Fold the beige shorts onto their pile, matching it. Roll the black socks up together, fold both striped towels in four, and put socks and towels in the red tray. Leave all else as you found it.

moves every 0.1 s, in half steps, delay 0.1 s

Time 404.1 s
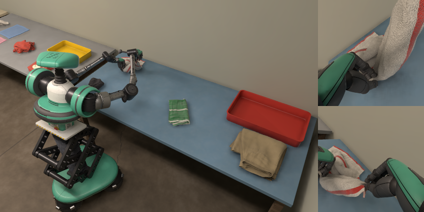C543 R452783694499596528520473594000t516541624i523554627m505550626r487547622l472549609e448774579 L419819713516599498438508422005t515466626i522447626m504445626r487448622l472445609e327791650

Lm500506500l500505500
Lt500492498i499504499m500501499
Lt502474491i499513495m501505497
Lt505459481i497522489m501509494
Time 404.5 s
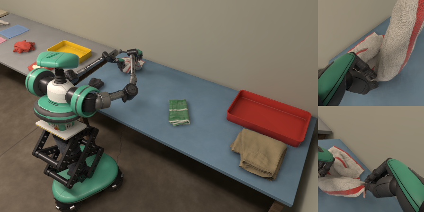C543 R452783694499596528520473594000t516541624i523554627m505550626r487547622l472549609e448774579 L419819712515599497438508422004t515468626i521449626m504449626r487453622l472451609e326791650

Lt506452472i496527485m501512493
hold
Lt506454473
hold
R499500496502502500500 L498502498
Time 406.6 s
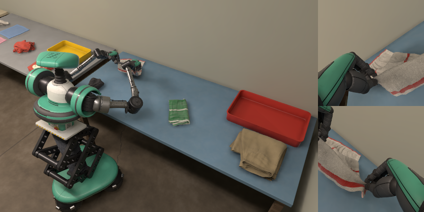C543 R451791670505595531536469588000t516541624i523554627m505550626r487547622l472549609e457783555 L412793704525595520444531423000t516463625i522448626m504450624r487453622l472451609e314795652

hold
hold
hold
R498490500 L500490500
R498472498e485496505 L500472498e510484486
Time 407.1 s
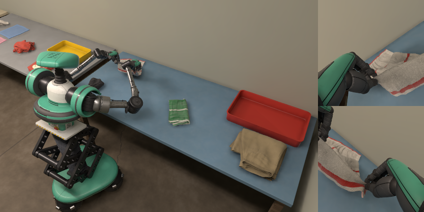C543 R451792671505595531536469588000t516541624i523554627m505550626r487547622l472549609e457783555 L412793704525595520444531423000t516463625i522448626m504450624r487453622l472451609e314795652

R498452498e472486505 L500450498e515466473
R497438496502500500500e468472504 L497434496502500500500e516450466
R499442496e471466506 L497440496e513450471
R500450498e474468505 L500450498e511452473
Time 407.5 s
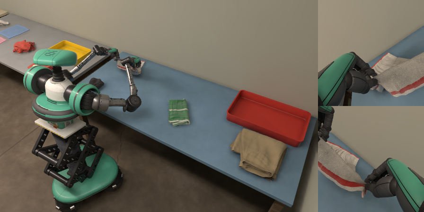C543 R451783671505595532536469588000t516541624i523554627m505550626r487547622l472549609e453780557 L412784704525595520444531423000t516463625i522447626m504450624r487453622l472451609e317789648

R500458502e476466503 L501456504500498500500e508452476
R500462502e476466501 L500462502e506454477
R500460500e476466503 L500462500e506454477
R500466500e474470503 L500468500e508456476
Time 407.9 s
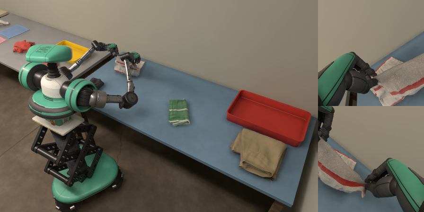C543 R451773671505595532536469588000t516541624i523554627m505550626r487547622l472549609e448773557 L412774704525595520444531423000t516463625i522447626m504450624r487453622l472451609e319779643

R500478500e472474501 L500478502e507462474
R500496502498500500500e476492503 L500494502e508480478
hold
L500506500498500500500
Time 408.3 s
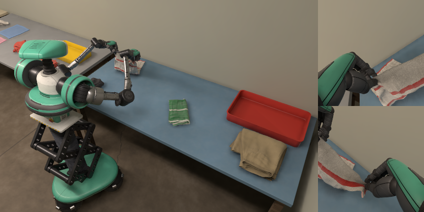C543 R451768671505595531536469588000t516541624i523554627m505550626r487547622l472549609e443768557 L412770704525595520444532423000t516463625i522447626m504450624r487453622l472451609e320772638

hold
hold
hold
hold
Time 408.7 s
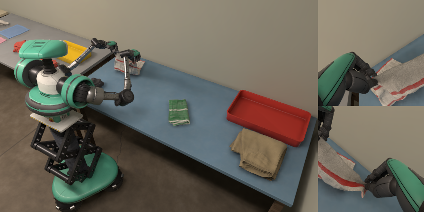C543 R451770671505595531536470588000t516541624i523554627m505550626r487547622l472549609e442769558 L412771704525595519444531423000t516463625i522448626m504450624r487453622l472451609e321772638

hold
hold
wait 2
B500499501
B498495503
